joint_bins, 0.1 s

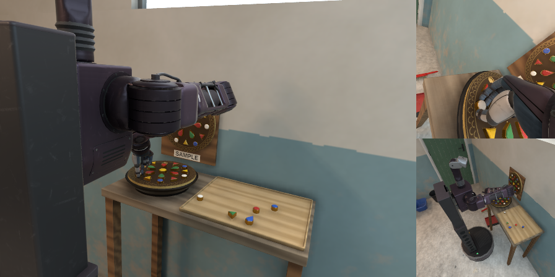R joints 92 10 -119 126 35 -74 108, 372 77 60, 0 0 -100, 91 41 0, 14, tips 12 25 104, 20 53 105, 5 51 105, -9 36 47, -18 35 43. Torso joints 682. Base. Camera -351 -411 422, 92 31 -25, 33 -94 7

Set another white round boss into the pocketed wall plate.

128 128 128 128 128 129 128 0 128 125 129 128 129 128 128 128 128 128 128 128 128 128 128 128 128 128 128
